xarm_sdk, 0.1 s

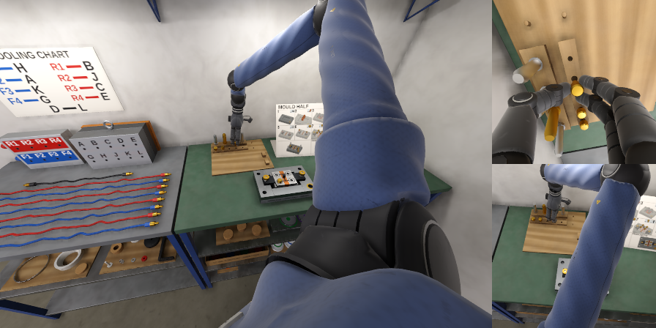R 773 -606 68, 1 11 -99, -67 74 7, 9, tips 0 -16 176, 15 17 178, -15 14 177. Base. Head -44 40. Camera 117 -67 609, 55 -52 -65, -69 -72 0
arm.set_servo_cartesian([772.8, -605.7, 68.1, 176.0, 4.7, -138.4])
arm.set_gripper_position(48)
arm.move_thumb(0.0, -15.6, 175.6)
arm.move_index(15.2, 17.4, 178.0)
arm.move_middle(-15.2, 13.6, 176.8)
base.move(0.0, 0.0, 0.0)
head.move(-43.6, 40.1)

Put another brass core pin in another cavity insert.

arm.set_servo_cartesian([772.5, -606.6, 76.3, 175.9, 4.6, -138.4])
arm.set_gripper_position(0)
arm.move_thumb(0.0, 7.4, 163.6)
arm.move_index(15.2, -4.6, 168.0)
arm.move_middle(-15.2, -3.4, 168.8)
base.move(0.1, 0.0, 0.0)
head.move(-43.5, 40.1)
